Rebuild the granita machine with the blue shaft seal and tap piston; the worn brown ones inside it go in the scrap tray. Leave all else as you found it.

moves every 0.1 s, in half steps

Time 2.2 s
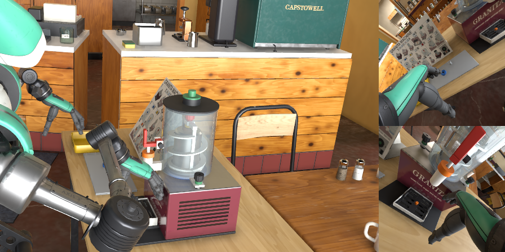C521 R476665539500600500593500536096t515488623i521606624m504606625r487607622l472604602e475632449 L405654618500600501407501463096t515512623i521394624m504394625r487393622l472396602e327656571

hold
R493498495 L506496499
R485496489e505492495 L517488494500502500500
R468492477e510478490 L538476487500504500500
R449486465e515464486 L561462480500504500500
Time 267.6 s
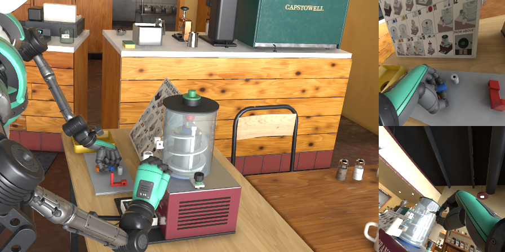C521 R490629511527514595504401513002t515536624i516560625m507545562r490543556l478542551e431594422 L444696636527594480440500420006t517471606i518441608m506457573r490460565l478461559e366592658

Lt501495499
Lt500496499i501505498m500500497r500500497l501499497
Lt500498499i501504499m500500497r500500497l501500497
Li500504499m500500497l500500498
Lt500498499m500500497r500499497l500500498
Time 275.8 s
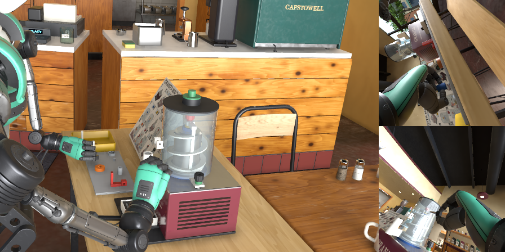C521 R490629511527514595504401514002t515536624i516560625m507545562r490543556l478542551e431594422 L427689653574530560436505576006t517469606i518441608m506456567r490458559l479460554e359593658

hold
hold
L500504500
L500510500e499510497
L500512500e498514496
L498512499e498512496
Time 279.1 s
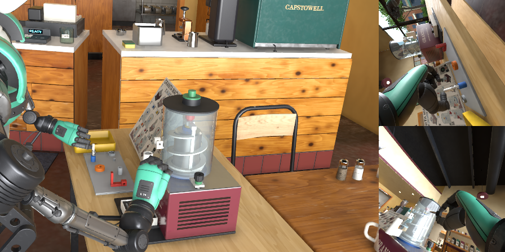C521 R490629511527514595504401513002t515536624i516560625m507545562r490543556l478542551e431594422 L420675648568548555435505576017t516476606i517430608m506457574r490460566l479461560e335578656

L501444503473504531500
L505454508473502531500
L507466512476502530500
L508476514478502527500
L508480514481500523500
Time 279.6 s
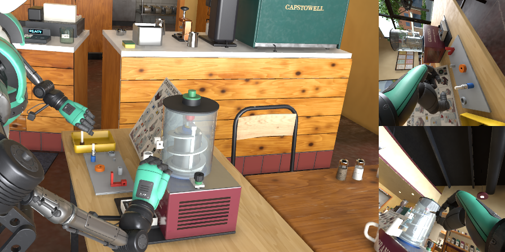C521 R490629511527514595503401513002t515536624i516560625m507545562r490543556l478542551e431594422 L421665650553575539436505577017t516476606i517430608m506457574r490460566l479461560e327566652

L510484511480496520500
L509486508482488517500
L508490505484482514500
L505492503488478507500
L503496502493474503500
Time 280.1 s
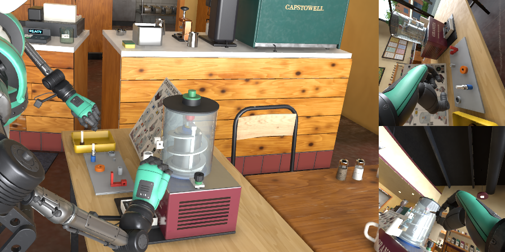C521 R490629511527514595504401514002t515536624i516560625m507545562r490543556l478542551e431594422 L422663651538587532429506570017t516476606i517430608m506457574r490460566l479461560e333559654

L504498500497474501500
L503498499497476501500
L503498499496478500500e459546483
L503496499496476500500
L504498500496470502500e472544484
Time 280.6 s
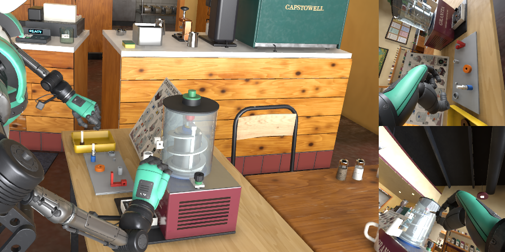C521 R490629511527514595503401514002t515536624i516560625m507545562r490543556l478542551e431594422 L422663652529589536413508549017t516476606i517430608m506457574r490460566l479461560e321571650

L506496502494464501500
L503496502496462500500
L504498500496462500500e494530494
L504498500494462501500
L504498500494462501500e519506512
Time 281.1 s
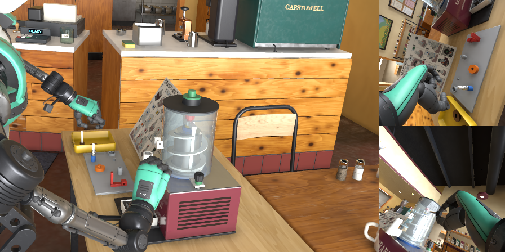C521 R490629511527514595503401514002t515536624i516560625m507545562r490543556l478542551e431594422 L423663652515591539402509516017t516476606i517430608m506457574r490460566l479461560e318581647

L503498502494462501500e530494519
L503500502493462500500e537488524
L503502502493462500500
L504500500494462501500e548492526
L504498500494462501500
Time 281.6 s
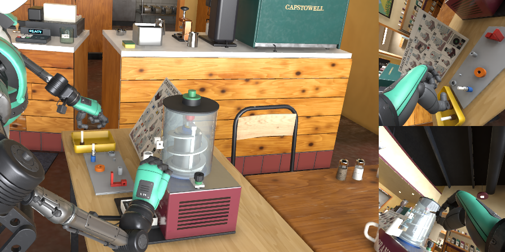C521 R490629511527514595504401514002t515536624i516560625m507545562r490543556l478542551e431594422 L423663652501593536402509480017t516476606i517430608m506457574r490460566l479461560e328579653

L504502500493462503500e550492525
L503502502493462503500
L503500502493462503500
L503498502494462501500
L503500502494462501500
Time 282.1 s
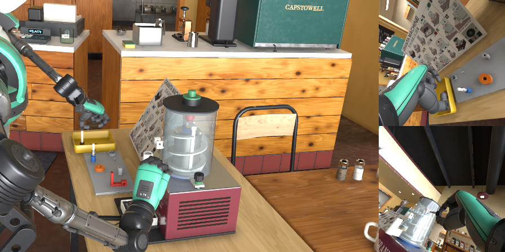C521 R490629511527514595504401514002t515536624i516560625m507545562r490543556l478542551e431594422 L424663652489595527416505446017t516476606i517430608m506457574r490460566l479461560e340578658

L503502502494462501500
L503500502494462501500
L502500504494464501500
L501502506490468496500
L498508503485476486500
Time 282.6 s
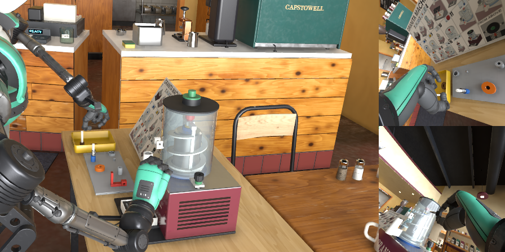C521 R490629511527514595504401514002t515536624i516560625m507545562r490543556l478542551e431594422 L424664653482597515438501421017t516476606i517430608m506457574r490460566l479461560e349578660

L498512503482484477500
L495512504481488474500
L494510501482490477500
L497508501487492483500
L499504502495494490500
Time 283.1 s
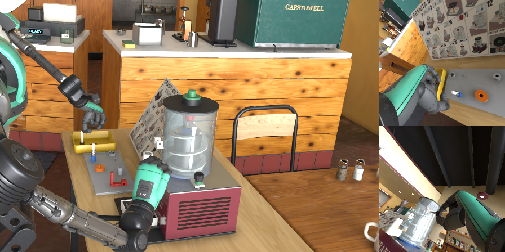C521 R490629511527514595503401514002t515536624i516560625m507545562r490543556l478542551e431594422 L424667653501600499448500414017t516476606i517430608m506457574r490460566l479461560e340578658

L499502502498498496500
hold
L500500500
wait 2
Li500500501
Lt501503506i499495507
Lt502514515i498483515
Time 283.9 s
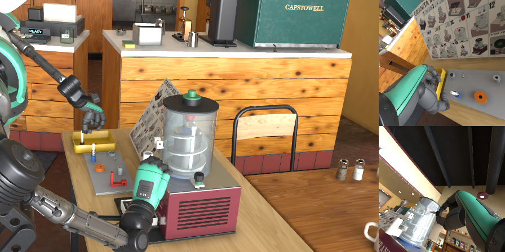C521 R490629511527514595504401514002t515536624i516560625m507545562r490543556l478542551e431594422 L424667653503600498449500414019t517476608i517429610m506457574r490460566l479461560e340578658

Lt501527517i498471515
Lt501530510i500472507
Lt499521502
Lt498510499
Lt497505499i500498499
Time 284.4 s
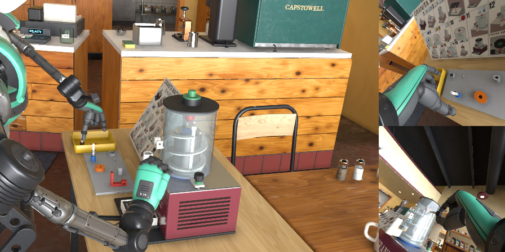C521 R490629511527514595504401514002t515536624i516560625m507545562r490543556l478542551e431594422 L424667653503600498449500414068t518509624i515396624m506457574r490460566l479461560e340578658

Li500499500
hold
hold
L500502500t500492502i500508502
L499504497t500486502i500511502
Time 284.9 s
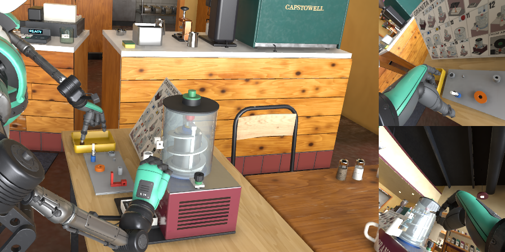C521 R490629511527514595504401514002t515536624i516560625m507545562r490543556l478542551e431594422 L424667653503600498449500414066t515509624i515399625m506457574r490460566l479461560e340578658

L499508497t500484501i500511501
L500508496t500489500i500511500
L500510496t500491500i500511500
L499510494t500489500i500511500
L499510494t500488500i500511500
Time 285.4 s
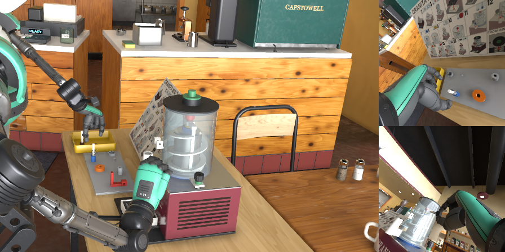C521 R490629511527514595504401514002t515536624i516560625m507545562r490543556l478542551e431594422 L424670652503600498449500414040t515491625i515416626m506457574r490460566l479461560e342578658

L500510496t500490500i500511500
L500510496t500491500i500512500
L499510497t500492500i500505500
L499512497t500498500i500504500
L501512498
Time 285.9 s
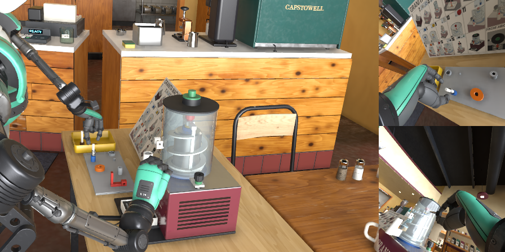C521 R490629511527514595504401514002t515536624i516560625m507545562r490543556l478542551e431594422 L424673651503600498449500414020t515477625i515429626m506457574r490460566l479461560e344579659

L500512500t500497499i500507499m500500499r500500499l500500499
L500512500t500497500i499501500m500500501r499500500l500501500
L498512499t500498500
L498512499i500498500m500500501l500500501
L500512500
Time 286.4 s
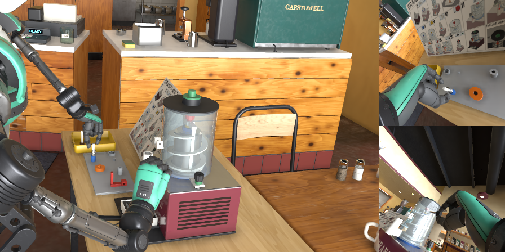C521 R490629511527514595504401514002t515536624i516560625m507545562r490543556l478542551e431594422 L424676651503600498449500414017t515476625i515431626m506457575r489460566l479461560e346580659

L500510500r501500500
L500508500
L500506500
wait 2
Lt500497500i500502500
Lt500496499i500503499m500500499l500500499
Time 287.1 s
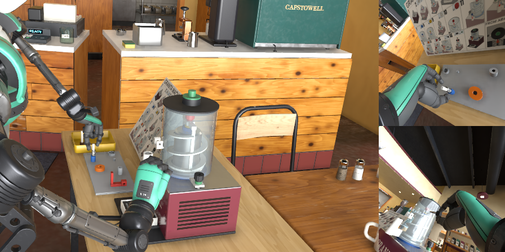C521 R490629511527514595504401514002t515536624i516560625m507545562r490543556l478542551e431594422 L424678651503600498449500414016t515475625i515431625m506457575r490460566l479461560e348580660

L500500500t501491498i501507498m500500497r500500497l500500497
Lt500499500i499500500m499500500r499500500l501500500
Lt500497500i500502500m500500499r500500499l501500500
Lt500495499i500504499m500500497r500500497l500499498
Lt500501500i500499500m500500501r500500501l500500501
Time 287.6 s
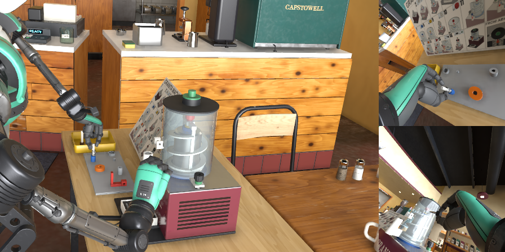C521 R490629511527514595504401514002t515536624i516560625m507545562r490543556l478542551e431594422 L424678651503600498449500414005t516467623i516437624m506457571r490460563l479460557e348580660

Lt499504501i499497501
Lm500500502r500500502l500500502
Lm500499501r500500501
Lt500501500
hold
Ll500501500
hold
L499500502
Lt500497500i500503500
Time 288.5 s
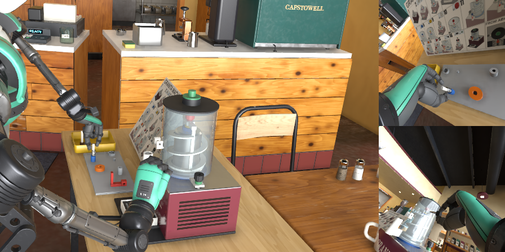C521 R490629511527514595504401514002t515536624i516560625m507545562r490543556l478542551e431594422 L424678651503600498449500414013t515473624i515433625m506456574r490460566l478461560e348580660

Lt500495500i500505500
L498500499t500495500
Lt500496500i500505500
Lt500496500i501505500
Lt500496500i501505500
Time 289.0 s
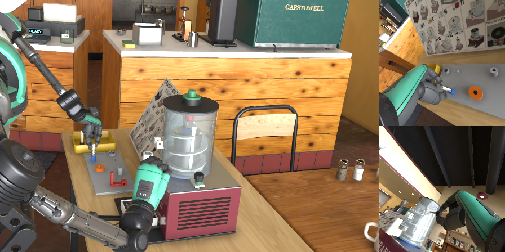C521 R490629511527514595504401514002t515536624i516560625m507545562r490543556l478542551e431594422 L424678651503600498449500414003t515466624i516440626m506456574r490460566l478461560e348580660

Lt500496500i501505500
Lt500495500i500505500
Lt500498499i500502499
Lt501494498i501506498m500500498r500499498l501499499
Lt501492497i502509497m500500497r500500497l501499497
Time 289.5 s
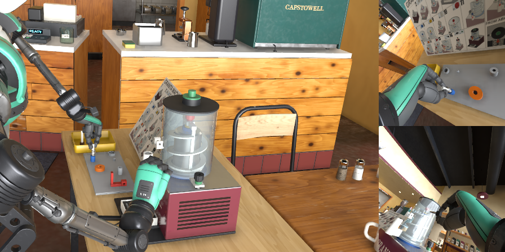C521 R490629511527514595504401514002t515536624i516560625m507545562r490543556l478542551e431594422 L424678651503600498449500414000t515464624i516443626m506456574r490460566l478461559e348580660

Lm500500497r500500497
Lt501491497i501509497m500500497r500500497l501500497
Lm500500497r500500497
Lm500500497r500500497l500500498
Lm500500497r500500497l500500498
hold
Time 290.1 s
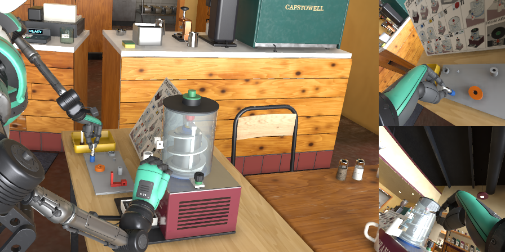C521 R490629511527514595504401514002t515536624i516560625m507545562r490543556l478542551e431594422 L424678651503600498449500414000t515463624i516444626m506456568r490460560l479460554e348580660

Lm500500497r500499497l500499498
hold
hold
L500496500m500500497r499499498l500499498
L500494500
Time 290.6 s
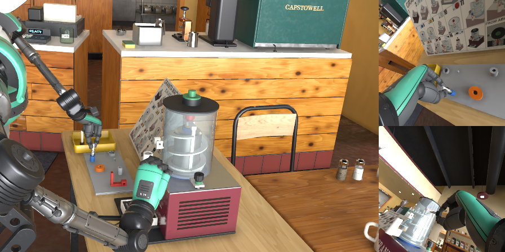C521 R490629511527514595504401514002t515536624i516560625m507545562r490543556l478542551e431594422 L424678651503600498449500414000t515463624i516444626m506456564r490459557l478459552e348580660

L500490500
L500488500m500499499r500498499
L500488500
L500490500
hold
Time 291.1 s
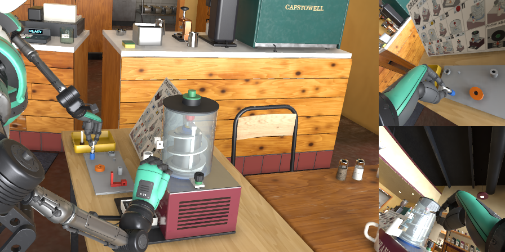C521 R490629511527514595504401514002t515536624i516560625m507545562r490543556l478542551e431594422 L424676651503600498449500414000t515463624i516444626m506455563r490457556l478459551e346579659

hold
hold
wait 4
L503488499
L508474498
L513456499
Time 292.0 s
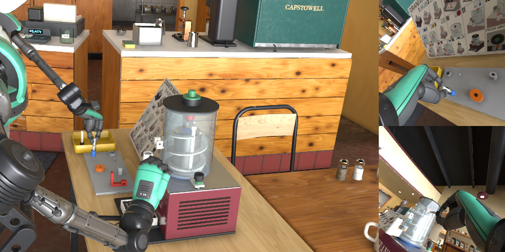C521 R490629511527514595504401514002t515536624i516560625m507545562r490543556l478542551e431594422 L425672651503600498449500414000t515463624i516444626m506455563r490457556l478459551e345579659

L517444496
L523436491
L525436483
L529438466500496500500
L532438449502490501500
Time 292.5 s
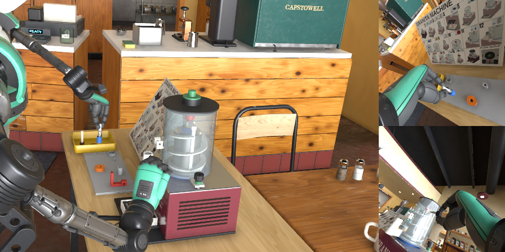C521 R490629511527514595503401514002t515536624i516560625m507545562r490543556l478542551e431594422 L432655645503600498451500413000t515463624i516444626m506455563r490457556l478459551e345577659

L537438434502488501500
L539440423501488503500
L541442421501488503500
L541442421501488503500
L541442421501488503500
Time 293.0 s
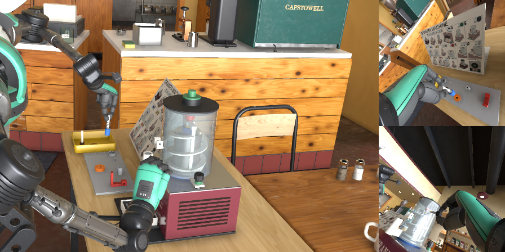C521 R490629511527514595504401514002t515536624i516560625m507545562r490543556l478542551e431594422 L442639625502600499461500408000t515463624i516444626m506455563r490457556l478459551e369576660

L541442421501488503500
L542444420502488501500e611478467
L543446418502488501500e613454453
L545452415499486502500e610438439
Re498502499 L546462413499486502500e600430429
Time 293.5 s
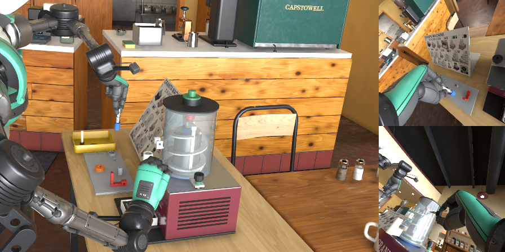C521 R490629511527514595504401514002t515536624i516560625m507545562r490543556l478542551e431595422 L454625602501600500473500404000t515463624i516444626m506455563r490457556l478459551e399567650

L549470412500486500500e589426417
L550478414501484498500e579428406
L551488412499484497500e569436395
L554490411499484497500e558444390
L554492411499484497500e552474396
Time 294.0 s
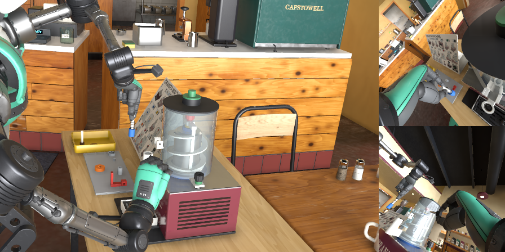C521 R490629511527514595504401514002t515536624i516560625m507545562r490543556l478542551e431594422 L467621581502600500486501401000t515463624i516444626m506455563r490457556l478459551e420549623

L553494413498484496500e547502404
L552500419498488496500
L547508433499494497500
L534512458
L518514479e511522479
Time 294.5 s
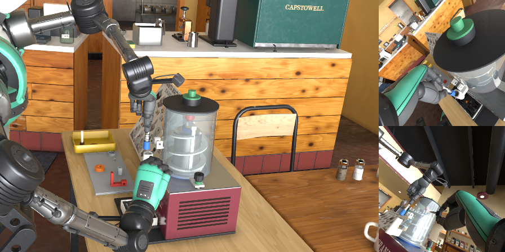C521 R490629511527514595504401513002t515536624i516560625m507545562r490543556l478542551e431594422 L480622561503600500496501400000t515463624i516444626m506455563r490457556l478459551e429552601

L509508494e506520499
Lt502492498i502509497e503512502
L501500503
hold
hold
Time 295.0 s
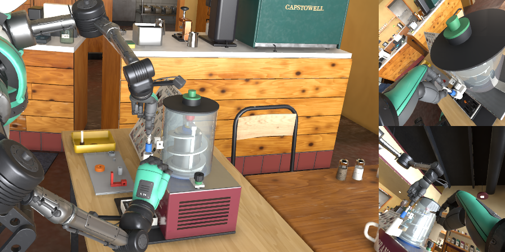C521 R490629511527514595504401514002t515536624i516560625m507545562r490543556l478542551e431594422 L481623561504600500495500400000t515463624i517444626m506455563r490457556l478459551e430555601

hold
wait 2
L498500499504500500500e502508497
L499502497506500502500e506516490
L500504496506500502500e506518490
L501506498e506518494
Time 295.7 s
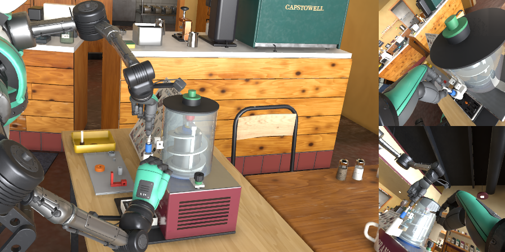C521 R490629511527514595504401514002t515536624i516560625m507545562r490543556l478542551e431594422 L481623561503600503495503400000t515463624i517444626m506455563r490457556l478459551e431558600

L498510499503500499500e504520500
L498514499e503524502
L500514500e504522500
L500520500e502522504
L500526500e504528500
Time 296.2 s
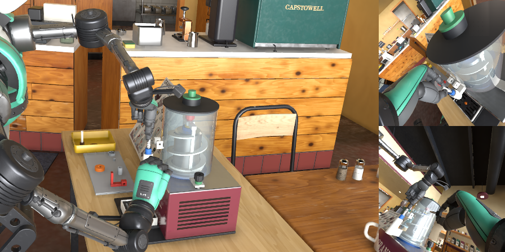C521 R490629511527514595504401514002t515536624i516560625m507545562r490543556l478542551e431595422 L481627561503600505495505400000t515463624i517444626m506455563r490457556l478459551e432564600

L500528500e503532502
L500528500e502538504
L498528499e501540506
L497526501e501532503
L500520500e500522500
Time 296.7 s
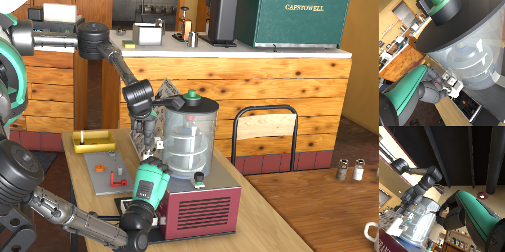C521 R490629511527514595504401514002t515536624i516560625m507545562r490543556l478542551e431594422 L481635561503600505495505400000t515463624i517444626m506455563r490457556l478459551e433573601

L500514500t501494498i500507497e500518500
L498510499t500498499i500502499
Lt500501500i500499500
Lt500501500i500499500
Lt500502500i500498500
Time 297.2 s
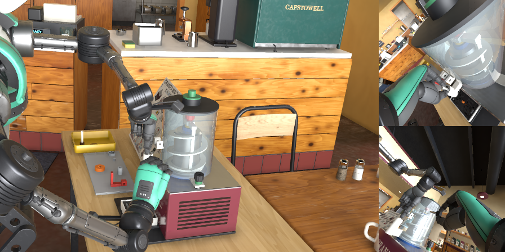C521 R490629511527514595504401514002t515536624i516560625m507545562r490543556l478542551e431594422 L481637561503600505495505400001t515464624i516442626m506455563r490457556l478459551e433575601

Lt500502500i500498500
Lt501506500i500494500m500500502r500501501l500501501
Lt500508500i499491500m500499504r500501502l501503503
Lm500501505r500502506l501502505
Li499496500m500502507r500501504
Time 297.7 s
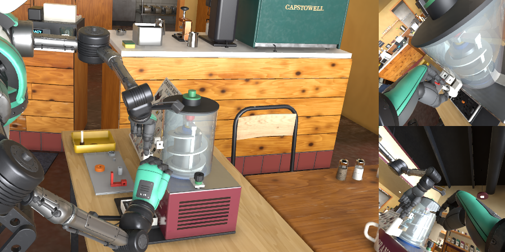C521 R490629511527514595504401514002t515536624i516560625m507545562r490543556l478542551e431594422 L481637561503600505495505400014t515473624i516433626m507455567r490459560l479461555e433575601

Lm500501504r500503504
Lm500499503r500502503l500500502
Lm500500502r500501503
Lm500500502r500500502l500500502
Lr500500502
Lm500500502r500500502l500500502
Lr500499501
L500498500r500499501
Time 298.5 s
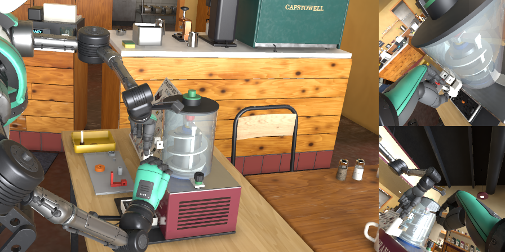C521 R490629511527514595504401514002t515536624i516560625m507545562r490543556l478542551e431594422 L481637561503600505495505400014t515474624i515433626m507456573r490461565l478461559e433575601

L500488500
L498474503
L485466512500502500500e496464517
L469464526500504500500t500503500i499497500e489442536
L450476549500508500500t500509500i499492500e479428555
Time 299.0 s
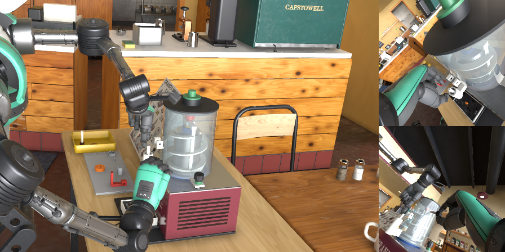C521 R490629511527514595504401513002t515536624i516560625m507545562r490543556l478542551e431594422 L479632562503600505494505400014t515474624i515433626m507456574r490460566l478461559e431568605

Re500500500 L436494571499512502500t500511500i500490500e464426575
L434508586496514502500e455436583
L439516592496516502500e447450583
L445522593498516503500e443468582
L446528592498516503500
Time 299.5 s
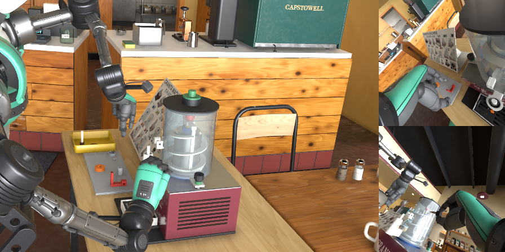C521 R490629511527514595504401513002t515536624i516560625m507545562r490543556l478542551e431594422 L462633585504600502480503402031t515485624i515422626m507456574r490460566l478461559e419553627

L448538585499516502500e437514583
L450546582499514502500e437526576
L453556577499510502500e438530567
Re498502499 L458562573500508500500e435550565
L460568570500508500500e425576566
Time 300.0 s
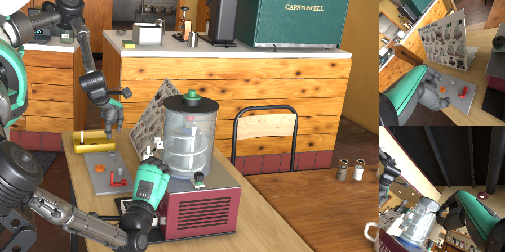C521 R490629511527514595504401514002t515536624i516560625m507545562r490543556l478542551e431595422 L450645604503600500469501405031t515485624i515422626m507456574r490460566l478461559e402561647

L462566571498510499500e413576558
L459572571498510499500e402576549
L459574569498508499500e400572538
L462570571498508499500e403552526
L464570567500508500500e414540516
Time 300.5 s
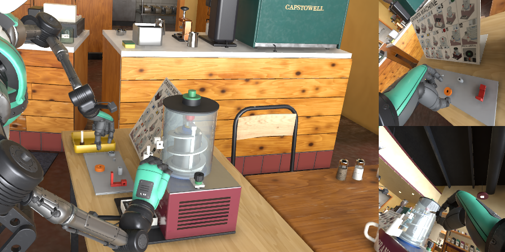C521 R490629511527514595503401514002t515536624i516560625m507545562r490543556l478542551e431595422 L439664623503600499462500408031t515485624i515422626m507456574r490460566l478461559e376579659

L470572554500508500500
L479570541
L489554521
L497536505
L501518498
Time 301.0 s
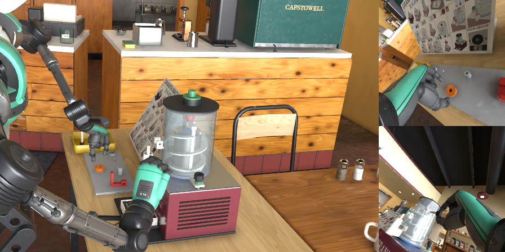C521 R490629511527514595504401514002t515536624i516560625m507545562r490543556l478542551e431595422 L433680634503600498457500410031t515485624i515422626m507456574r490460566l478461559e370585659

hold
hold
hold
hold
L502508501498502499500
L502516501
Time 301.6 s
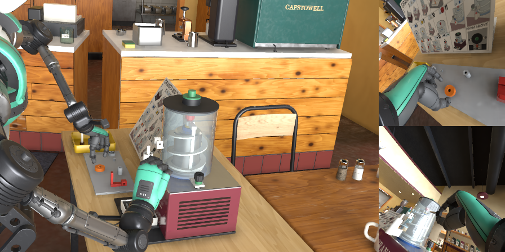C521 R490629511527514595504401514002t515536624i516560625m507545562r490543556l478542551e431595422 L433682634503600498457500410031t515485624i515422626m507456574r490460566l478461559e370585659

L500522500
L500526500
L500526500
L500524500
L500520500
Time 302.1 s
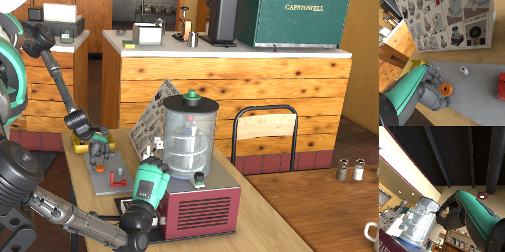C521 R490629511527514595504401514002t515536624i516560625m507545562r490543556l478542551e431595422 L434689634503600498457500410031t515485624i515422626m507456574r490460566l478461559e373588658

L500516500
L500510500
hold
hold
Lt500496500i500503500
Lt500494500i500505500
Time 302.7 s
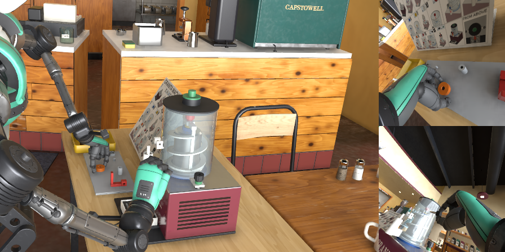C521 R490629511527514595504401514002t515536624i516560625m507545562r490543556l478542551e431595422 L434692635504600498457500410030t515484624i515422626m507456574r490460566l478461559e374590658

Lt500494500
Lt500495500i500505500
Lt500496500i500506500
Lt500496500
Lt500496500i500506500
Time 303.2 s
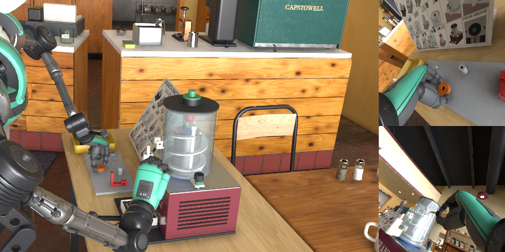C521 R490629511527514595504401514002t515536624i516560625m507545562r490543556l478542551e431595422 L434691635504600498457500410020t515477624i515428626m507456574r490460566l478461559e374590658

Lt500499500i500503500
Lt501495499i501508498m500501499r500500499l501500499
Lt501489497i502513496m500500497r500500497l501500497
Lt501486496i502515496
Lm500500497r500500497l501500497
